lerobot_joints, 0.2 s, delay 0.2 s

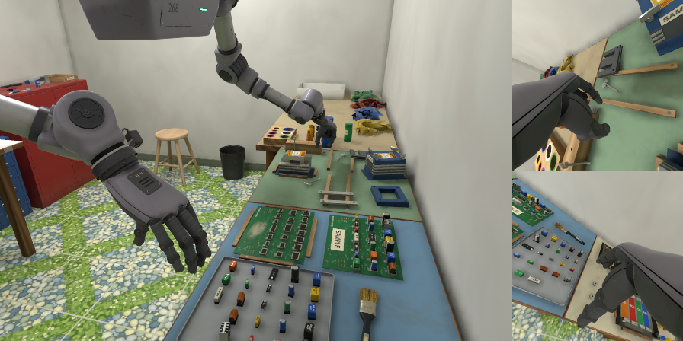R joints -66 53 136 -17 -39 66, 219 -351 1000, 0 0 -100, 100 0 0, 96, tips 15 -12 123, 26 105 124, 5 106 125, -16 106 122, -40 102 103. L joints -21 39 81 -3 -52 67, 284 630 856, -19 12 -97, -61 -79 2, 25, tips 15 -19 124, 23 -74 126, 5 -44 75, -11 -40 66, -27 -38 59. Torso joints 618. Base. Camera 507 -707 1316, -34 85 -40, 93 36 -2
{"right_j1.pos": -66.2, "right_j2.pos": 53.3, "right_j3.pos": 135.6, "right_j4.pos": -17.0, "right_j5.pos": -39.1, "right_j6.pos": 66.0, "right_grip.pos": 100, "right_thumb_x.pos": 15.0, "right_thumb_y.pos": -12.1, "right_thumb_z.pos": 123.1, "right_index_x.pos": 25.9, "right_index_y.pos": 105.4, "right_index_z.pos": 124.4, "right_middle_x.pos": 5.0, "right_middle_y.pos": 106.3, "right_middle_z.pos": 125.3, "right_ring_x.pos": -16.1, "right_ring_y.pos": 106.2, "right_ring_z.pos": 121.7, "right_little_x.pos": -39.7, "right_little_y.pos": 102.0, "right_little_z.pos": 103.2, "left_j1.pos": -20.9, "left_j2.pos": 38.5, "left_j3.pos": 80.9, "left_j4.pos": -2.7, "left_j5.pos": -52.2, "left_j6.pos": 66.5, "left_grip.pos": 26, "left_thumb_x.pos": 15.1, "left_thumb_y.pos": -19.0, "left_thumb_z.pos": 124.4, "left_index_x.pos": 22.9, "left_index_y.pos": -74.2, "left_index_z.pos": 125.6, "left_middle_x.pos": 5.0, "left_middle_y.pos": -43.8, "left_middle_z.pos": 74.6, "left_ring_x.pos": -11.3, "left_ring_y.pos": -40.5, "left_ring_z.pos": 66.0, "left_little_x.pos": -27.0, "left_little_y.pos": -37.6, "left_little_z.pos": 59.2, "t1.pos": 618.1, "forward.pos": 0.0, "left.pos": 0.0, "turn_left.pos": 0.0}

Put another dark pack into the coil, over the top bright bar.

{"right_j1.pos": -66.2, "right_j2.pos": 53.2, "right_j3.pos": 135.6, "right_j4.pos": -17.1, "right_j5.pos": -39.2, "right_j6.pos": 65.9, "right_grip.pos": 100, "right_thumb_x.pos": 15.0, "right_thumb_y.pos": -12.0, "right_thumb_z.pos": 123.1, "right_index_x.pos": 25.9, "right_index_y.pos": 105.4, "right_index_z.pos": 124.4, "right_middle_x.pos": 5.0, "right_middle_y.pos": 106.3, "right_middle_z.pos": 125.3, "right_ring_x.pos": -16.1, "right_ring_y.pos": 106.2, "right_ring_z.pos": 121.8, "right_little_x.pos": -39.7, "right_little_y.pos": 102.0, "right_little_z.pos": 103.2, "left_j1.pos": -21.0, "left_j2.pos": 38.3, "left_j3.pos": 81.1, "left_j4.pos": -2.7, "left_j5.pos": -52.3, "left_j6.pos": 66.5, "left_grip.pos": 26, "left_thumb_x.pos": 15.0, "left_thumb_y.pos": -19.3, "left_thumb_z.pos": 124.4, "left_index_x.pos": 22.8, "left_index_y.pos": -74.2, "left_index_z.pos": 125.6, "left_middle_x.pos": 5.0, "left_middle_y.pos": -43.8, "left_middle_z.pos": 74.7, "left_ring_x.pos": -11.3, "left_ring_y.pos": -40.1, "left_ring_z.pos": 66.5, "left_little_x.pos": -27.3, "left_little_y.pos": -37.6, "left_little_z.pos": 58.7, "t1.pos": 618.1, "forward.pos": 39.3, "left.pos": 79.7, "turn_left.pos": -8.5}
